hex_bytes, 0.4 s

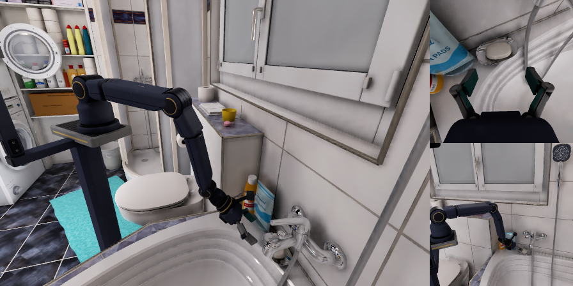R 144 561 526, 72 69 -13, -15 -3 -99, 92. Camera 1230, 0 39 92, 100 -1 0

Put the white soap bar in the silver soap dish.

7D680F77B800800800005
